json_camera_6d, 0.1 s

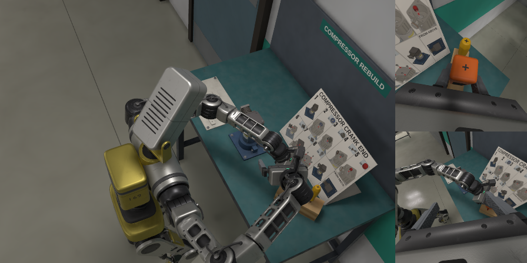R 267 102 1282, -7 -31 95, 100 -4 7, 110. L 403 187 1551, 59 72 37, -52 69 -51, 42. Base. Camera 2343, 3 -59 -81
{"right": {"position": [0.267, 0.102, 1.282], "rotation": [-0.017, -0.950, -0.313, 0.997, -0.040, 0.065], "gripper": 0.110}, "left": {"position": [0.403, 0.187, 1.551], "rotation": [0.619, -0.102, -0.779, -0.522, 0.687, -0.505], "gripper": 0.042}, "base": [0.000, 0.000, 0.000]}

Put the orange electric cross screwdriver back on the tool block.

{"right": {"position": [0.266, 0.102, 1.282], "rotation": [-0.018, -0.950, -0.313, 0.997, -0.040, 0.065], "gripper": 0.110}, "left": {"position": [0.403, 0.191, 1.556], "rotation": [0.618, -0.103, -0.779, -0.522, 0.687, -0.505], "gripper": 0.032}, "base": [0.000, 0.000, 0.000]}
